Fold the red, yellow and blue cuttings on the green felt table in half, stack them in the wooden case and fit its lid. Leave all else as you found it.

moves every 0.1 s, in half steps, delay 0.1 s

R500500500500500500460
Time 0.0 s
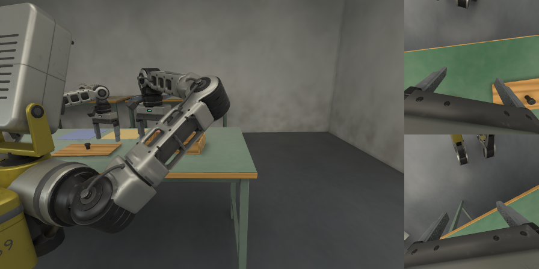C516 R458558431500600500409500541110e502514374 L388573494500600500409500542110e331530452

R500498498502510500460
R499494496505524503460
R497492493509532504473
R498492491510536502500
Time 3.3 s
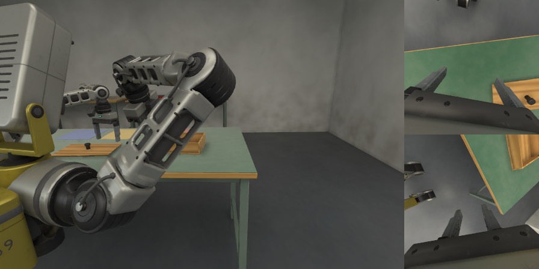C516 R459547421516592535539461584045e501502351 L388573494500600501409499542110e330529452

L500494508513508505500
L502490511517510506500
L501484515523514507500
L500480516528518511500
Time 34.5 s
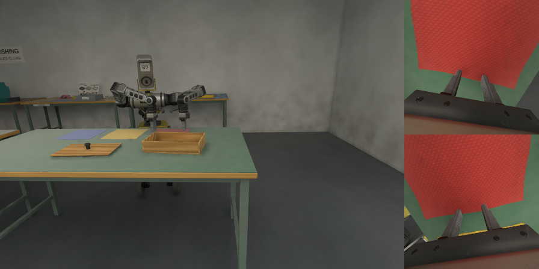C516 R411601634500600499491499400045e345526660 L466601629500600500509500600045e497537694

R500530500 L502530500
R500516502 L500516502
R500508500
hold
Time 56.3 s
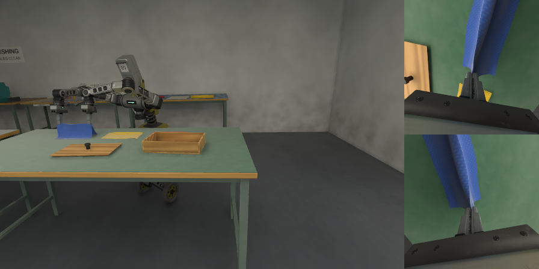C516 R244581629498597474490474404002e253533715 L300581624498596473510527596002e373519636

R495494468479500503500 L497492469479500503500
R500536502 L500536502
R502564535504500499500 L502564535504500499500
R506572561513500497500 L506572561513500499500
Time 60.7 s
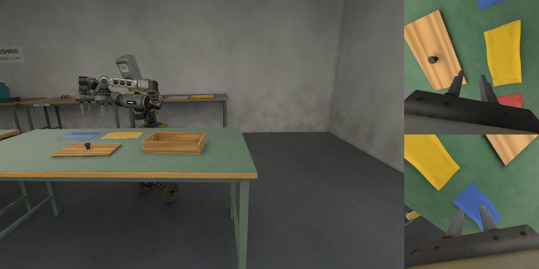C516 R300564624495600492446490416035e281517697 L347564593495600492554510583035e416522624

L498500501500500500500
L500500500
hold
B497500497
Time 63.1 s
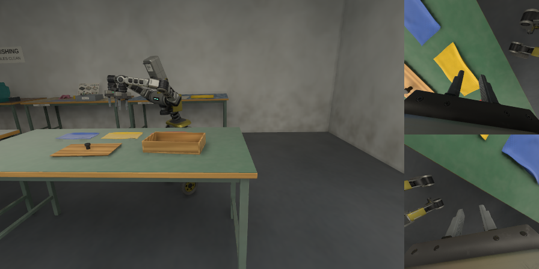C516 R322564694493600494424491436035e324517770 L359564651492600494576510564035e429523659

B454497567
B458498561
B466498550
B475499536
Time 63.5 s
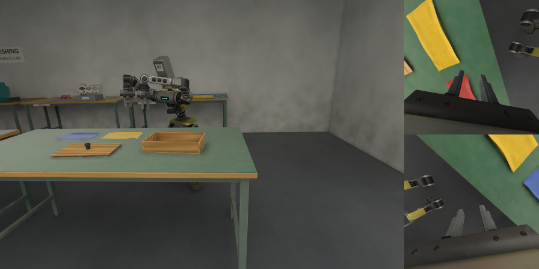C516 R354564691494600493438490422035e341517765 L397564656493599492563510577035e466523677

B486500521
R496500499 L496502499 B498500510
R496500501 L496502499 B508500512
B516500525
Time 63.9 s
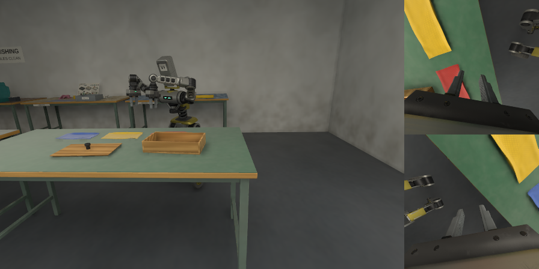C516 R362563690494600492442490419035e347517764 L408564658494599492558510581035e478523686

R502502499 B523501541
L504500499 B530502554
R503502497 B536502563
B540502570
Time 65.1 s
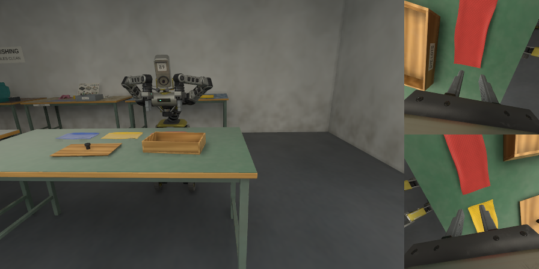C516 R407564629499600491489491401035e357517688 L463564623499600490511510599035e510523682

R496500501 L496500499
hold
hold
hold
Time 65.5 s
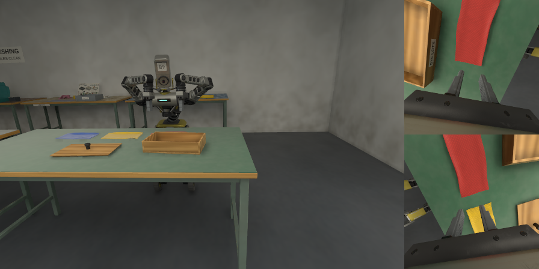C516 R408564628499600490490490401035e358517684 L464564623499599490510510599035e511523682

L500500500
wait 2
R503536507502500499500 L503536507504500499500
R505572515506500499500 L505572515506500499500
R506590518508500500500 L506590518508500500500
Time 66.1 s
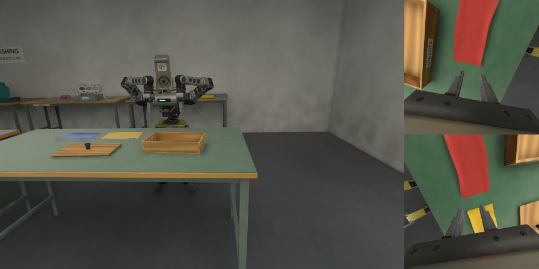C516 R409569629499600492490492401035e357518684 L464569624500600492510508599035e512524681

R508588518508500500500 L504588517508500500500
R506586518508500500500 L504588517508500500500
R507586516507500497500 L504586517506500499500e511526496
R505580512505500497500 L505580515504500499500
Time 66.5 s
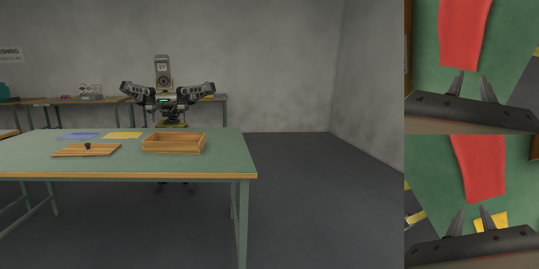C516 R410588633499600498490498401035e355525680 L465588628500600498510502599035e516531680

R504572509504500499500e503526488 L504570509504498499500
R503558505 L501558504
R501544502 L500544502
R500532502 L500532502
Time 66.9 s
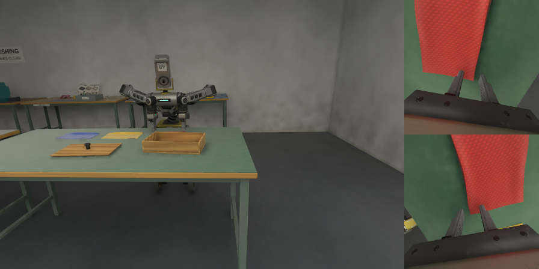C516 R411602635500600500490500400035e355531677 L466602629500600500509500600035e517536679

R500524502 L500524500
R500512500
L500506500
R499506494 L501506496
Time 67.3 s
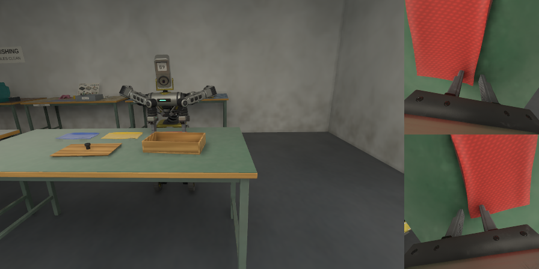C516 R411606635500600500490500400035e355533677 L466606629500600500509500600035e517538679

R498506489 L500506490
R499506487 L499506485
R497506487 L499506485
R498506489
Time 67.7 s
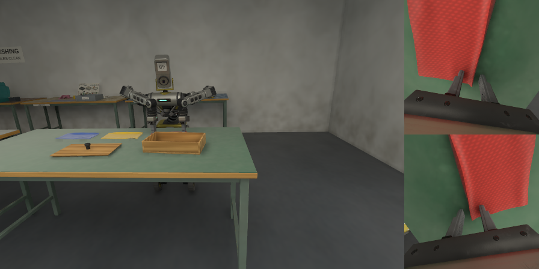C516 R411606633500600500490500400035e355533676 L466606628500600500509500600035e516538678

hold
hold
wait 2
R499506496500500500465 L501506496502502500465
L499506494
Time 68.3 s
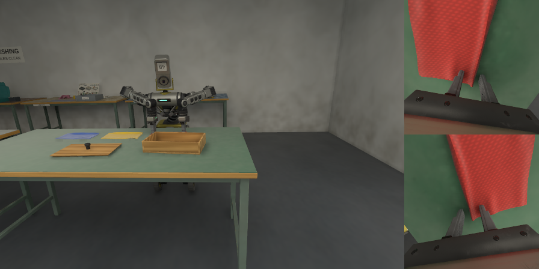C516 R411606632500600500490500400035e356534676 L466606627500600500509500600035e516539677

R499506496
R500506498 L501506496
R499506494502500500500 L501506494
hold
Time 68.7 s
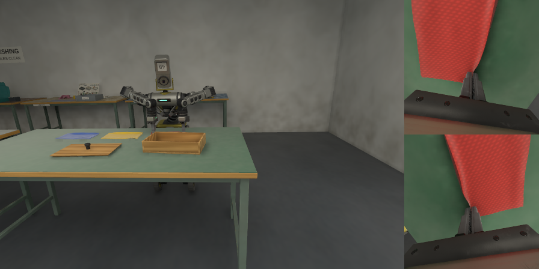C516 R411606632500600500490500400003e356534676 L465605627500600500510500600003e515539677

L499506494
hold
hold
L501506496
R498500491498500500500 L501500494498500500500
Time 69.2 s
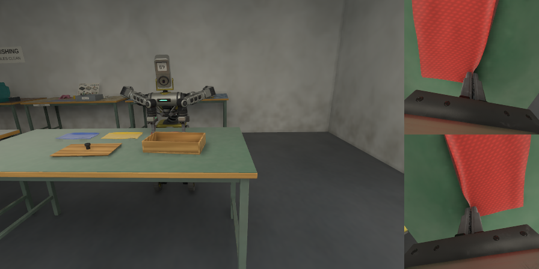C516 R411606632500600500490500400003e356534676 L465605626500600501510499600003e515539677

R497470477490500500500 L499470479489498502500
R495434462481500502500 L499434463481498504500
R495412454475500502500 L496412454473500502500
R493412449472500504500 L495414450471500501500e497464512
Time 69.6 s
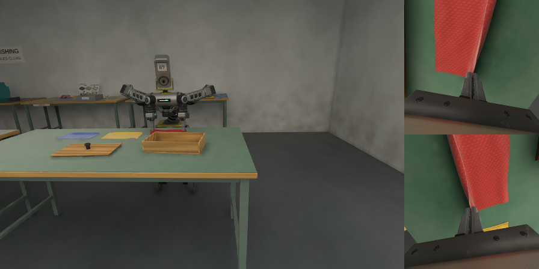C516 R410594625499599488490488401002e356529678 L465594620499599488509512599003e515535678

R494416447470500503500 L494416447470500503500e495466511
R495414450470500503500 L495414452470500503500
R496412458472500504500 L496412458473500502500
R498410465477500503500 L499410463475500502500
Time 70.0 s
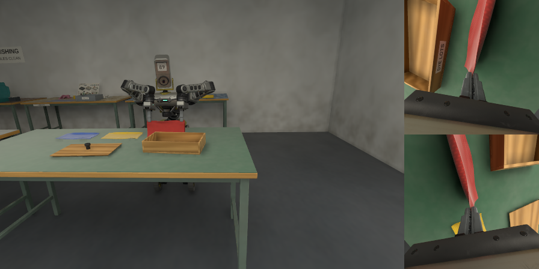C516 R409578615497595470491470405002e358523681 L464578610497595470509530595003e515530680

R509416471477500503500 L508416467477502503500
R524426475477504503500 L521426464477504503500
R546442478477510503500 L543442459477510503500
R564456480476514505500 L560456455477514503500
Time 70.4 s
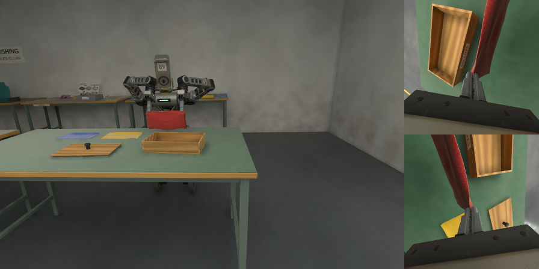C516 R414559609494588453489453413002e365516684 L469559601494588452511548587003e516526683

R576464481476516505500 L571464453476516505500
R576470483477516503500 L568470454478516505500e531516518
R547482491485510503500 L544482471485510503500
R517494498 L515494489
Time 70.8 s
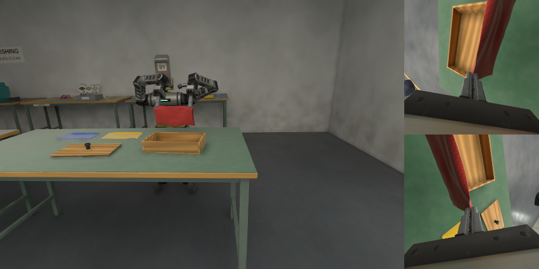C516 R428553606486580442482440422002e380517686 L481553593486580442518560578003e521529686

hold
hold
hold
hold
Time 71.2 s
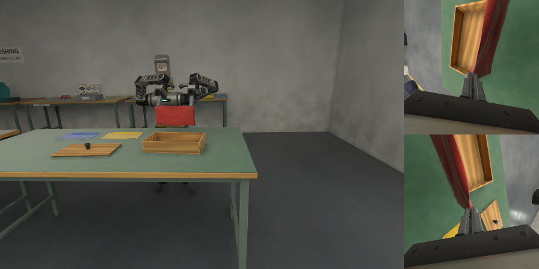C516 R428553606486580441482440422002e383517686 L482553593486579441518561577003e522529687

hold
hold
hold
B502500500
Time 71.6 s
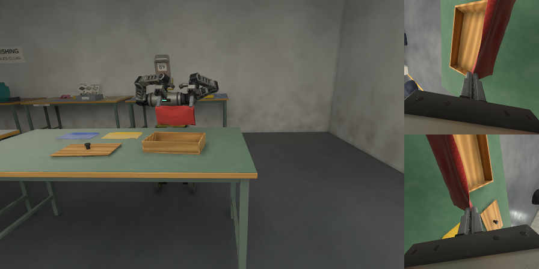C516 R428553606486580441482440422002e383517686 L482553593486579441518561577003e522529687

B510500501
B525500504
B540500506
L501504496 B551500508
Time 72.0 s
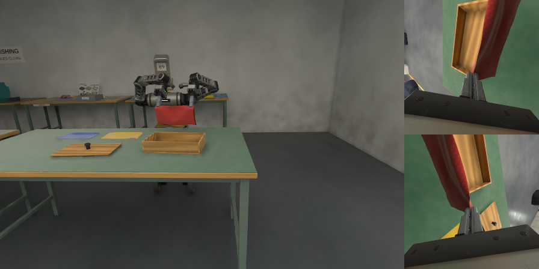C516 R429553597486580441483439422002e383517677 L482553584486579440518561577003e522529678

B556501509
B557501509
B552500508
B542500506
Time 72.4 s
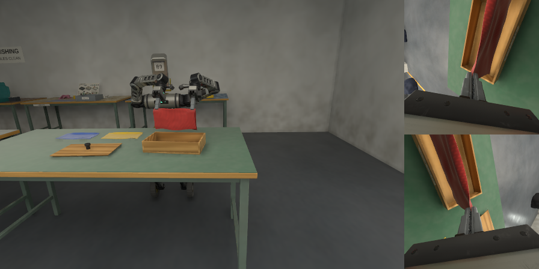C516 R431553575488580441484440422002e383517658 L485553564488579440516561578003e522529662

R500498502498500500500 B529500504
B514500502
hold
hold
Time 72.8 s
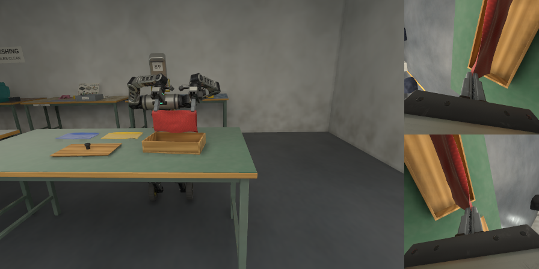C516 R432553564489580441485440422002e383517643 L486553554488579440515561578003e522529650

hold
hold
hold
hold
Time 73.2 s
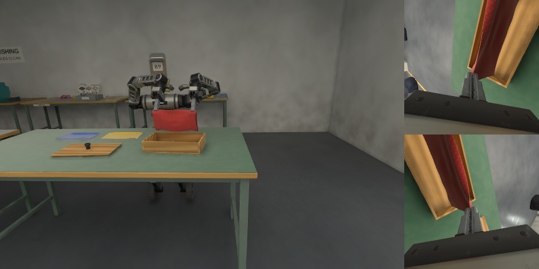C516 R432553565489579440485439422002e383517644 L486553555488579440515561578003e522529650

hold
hold
hold
hold
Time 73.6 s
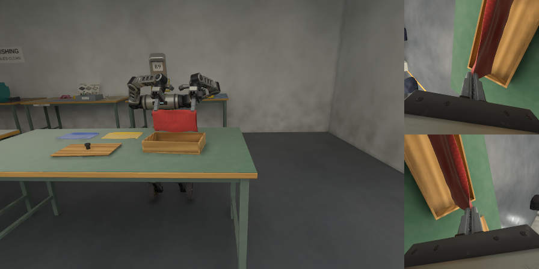C516 R432553565489579440485439422002e383517644 L486553555488579440515561578003e522529650

hold
hold
hold
hold
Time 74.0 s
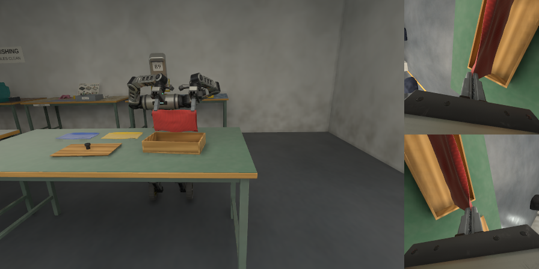C516 R432553565489579440485439422002e383517644 L486553555488579440515561578003e522529650

hold
hold
hold
hold
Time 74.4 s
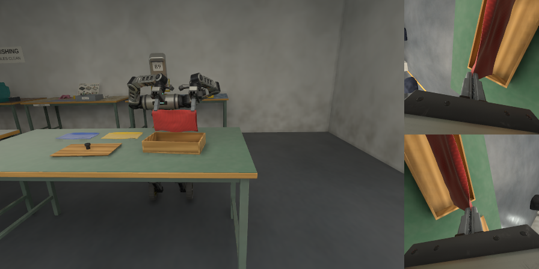C516 R432553565489579440485439422002e383517644 L486553555488579440515561578003e522529650

hold
hold
hold
hold
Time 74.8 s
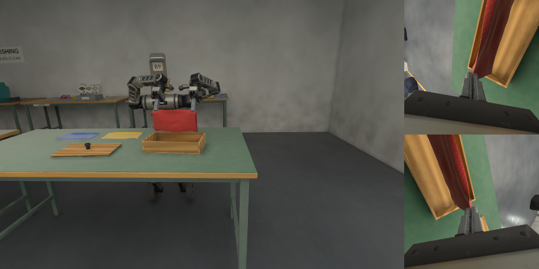C516 R432553565489579440485439422002e383517644 L486553555488579440515561578003e522529650

hold
hold
hold
R497512479489500502500 L497512479489500502500
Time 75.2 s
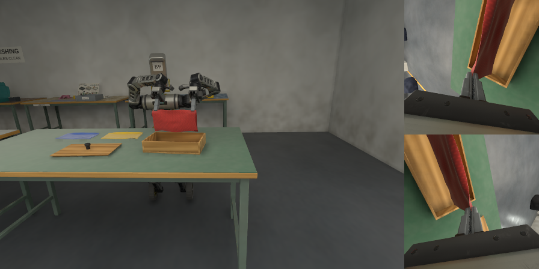C516 R432553565489579440485439422002e383517644 L486553555488579440515561578003e522529650

R496522456478500505500 L496522456479500503500
R494530445474500506500 L494530445474500504500
R494528447472500506500 L494528447472500506500
R494530447472500504500e497534479 L492528447472500506500
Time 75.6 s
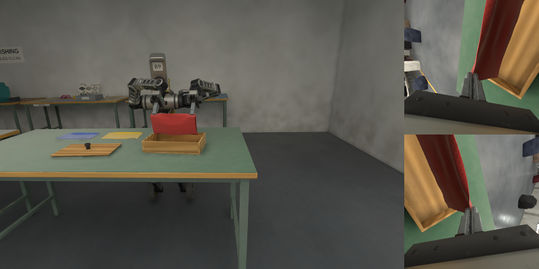C516 R430558556486569429487428432002e384520643 L485558546486570429513572568003e523532649

R494532447474500504500e496546474 L492532447474500504500
R490540446476500505500e499548477 L492540447476500505500
R493542453479500503500e501548480 L492544455478500505500
R496548474494500501500 L496546474491500502500
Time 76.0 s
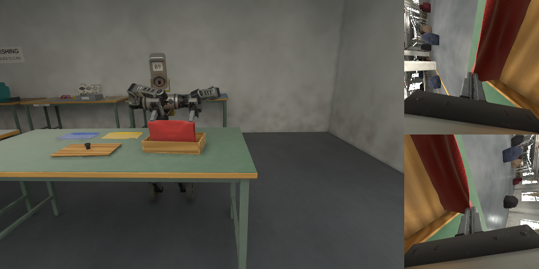C516 R429565545484555418490416446002e383528638 L483565534484555418510583554003e522538646

R499550498509500498500 L500548498509500498500
R502546517517500498500 L504548517519500496500
R505546530524500495500 L505548530524500495500
R508544535528500494500 L506544534526500494500
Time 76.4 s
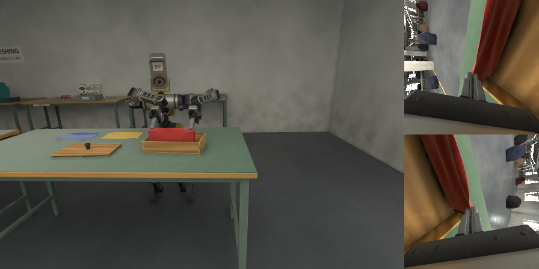C516 R429576545485560422488420441002e383535635 L483576535485561422511580559003e521542644

R506542536528500494500 L506542536528500494500
R508542537526500496500 L508540537528500494500
R507540539526500496500 L507540539528500494500
R507540539528500494500 L507540539526500496500
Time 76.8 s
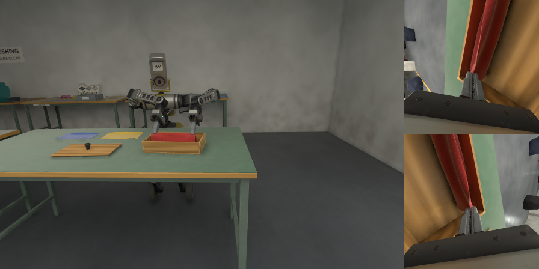C516 R431585553487575435486434426002e382537634 L485585542488575435514566574003e521542644

R505540538528500494500 L507540539526500496500
R507538539526500494500 L507540539528500494500
R507536539526500496500 L508536537526500494500e491492494
R507532532521500497500 L507530532522500495500e495496497
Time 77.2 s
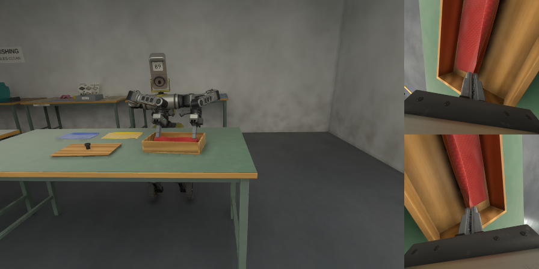C516 R432593561491587451483450415002e381539633 L486593551491587451516549585003e521542644

R506526526517500496500 L506524526517500498500e497500497
R505522522513500497500 L505522522515500499500e499504498
R502516519511500498500 L504516517511500498500
R502508511506500499500 L502510511
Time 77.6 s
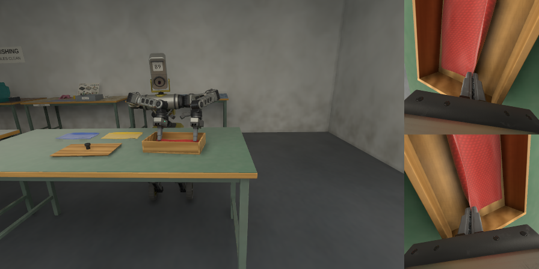C516 R433599567493592462482461409002e381542633 L487598556492592462517539591003e520542643

L501504504502500499500
hold
hold
R500500500500500500520 L500500500500500500520
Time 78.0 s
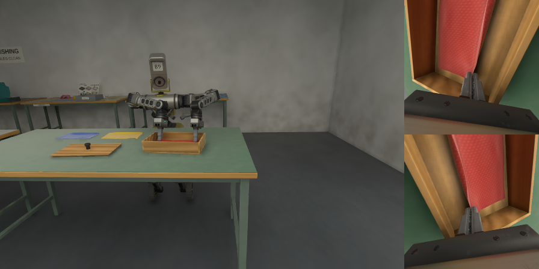C516 R433599568493593464482463409002e381543633 L488599557493593464518537591003e520542643

hold
hold
hold
R501494502 L500492502
R503460515502500499500 L501458515502500500500
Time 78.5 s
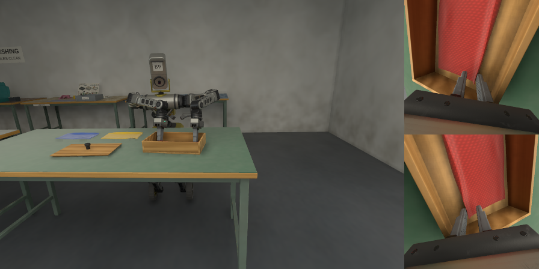C516 R433599568493593464482463409022e381543633 L488599557493593464518537591023e520542643

R505422530505500497500 L504422528504500499500
R504402536509500498500 L504400534507500497500
R498406533511500498500 L500404535511500498500
R477428536508500500500 L477428538511500498500
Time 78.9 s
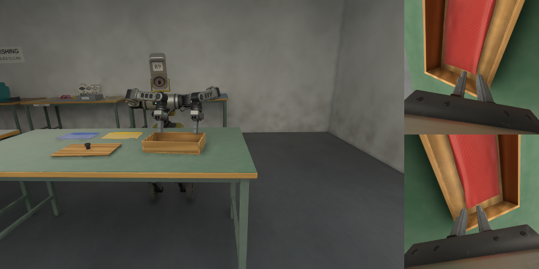C516 R434585573494594467482466408022e380535634 L488585562494594466518534592023e522537646

R449452543508498500500 L448452545509498498500
R425474548506498499500 L426474550507498497500e487470503
R412486551506498499500 L415484554504498499500
R408490552506498499500 L411490557506498499500
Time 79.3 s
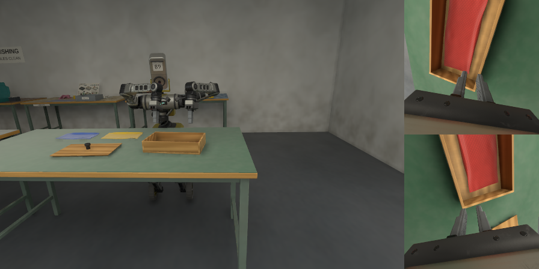C516 R422573583495596472483472406022e360525636 L477573573495596473517528595023e519529647

R406492552506498499500 L409492557506498499500
R406492552506498499500 L409492557506498499500
R408492552506498499500 L411490557506496501500e463470489
R408492552506498499500e406494542 L411490555504496501500
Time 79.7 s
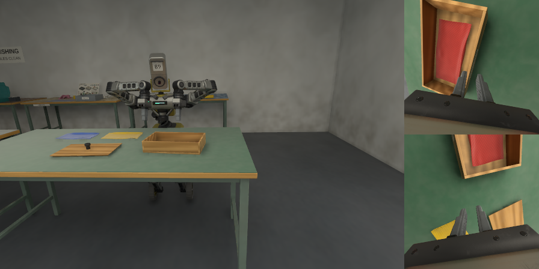C516 R405572593496597475484475404022e343523639 L459572584496597476516524596023e515526645

R405492554506498499500 L411490557504498499500
R405492554506498499500 L409490557506498499500
R406492552506498499500 L409490557506498499500
R408492552508498500500 L411492555506498499500
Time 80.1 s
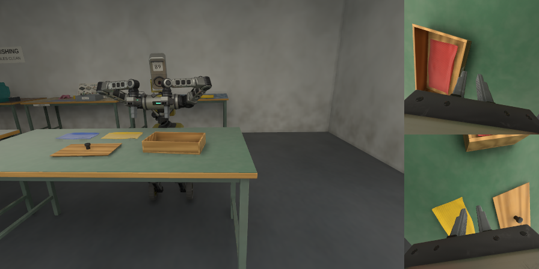C516 R385569604497598479486478403022e323524649 L440569596497598479514521597023e504519643

R408492552 L411490557
R408492552506498501500e429520567 L411490557504498501500e432472494
R405492554506496499500e434524573 L409490557506498501500e425472497
R406492552506496499500 L409490555506498499500
